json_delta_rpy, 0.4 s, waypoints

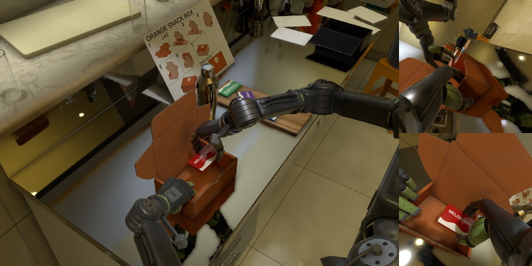R 551 -31 117, -1 -1 -100, 100 -5 -1, 53, tips 15 12 124, 23 80 125, 6 80 125, -10 43 56, -22 42 51. L 538 122 56, 29 -36 -89, 17 93 -32, 33, tips 15 -23 125, 24 -71 126, 6 -71 125, -10 -40 67, -21 -39 60. Base. Camera 115 620 911, 43 -60 -67, -82 -58 -1

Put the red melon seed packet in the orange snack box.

{"right": {"position": {"x": 17.5, "y": 19.7, "z": -76.7}, "rotation": {"roll": 0.3, "pitch": -0.3, "yaw": 0.0}, "grip": 0.40, "thumb": {"thumb_x": 0.9, "thumb_y": 20.8, "thumb_z": -3.0}, "index": {"index_x": -0.8, "index_y": -10.2, "index_z": -1.0}, "middle": {"middle_x": -0.2, "middle_y": -11.4, "middle_z": -2.3}, "ring": {"ring_x": -0.1, "ring_y": -0.7, "ring_z": 0.3}, "little": {"little_x": 0.5, "little_y": -0.4, "little_z": 0.3}}, "left": {"position": {"x": 0.0, "y": -0.4, "z": 0.0}, "thumb": {"thumb_x": 0.2, "thumb_y": -0.8, "thumb_z": -0.6}, "index": {"index_x": 0.0, "index_y": 0.1, "index_z": -0.1}, "middle": {"middle_x": -0.1, "middle_y": 0.7, "middle_z": -0.5}, "ring": {"ring_x": -0.3, "ring_y": 0.1, "ring_z": 0.4}, "little": {"little_x": 0.3, "little_y": -0.1, "little_z": -0.8}}, "base": {"forward": 0.0, "left": -0.1, "turn_left": 0.0}}
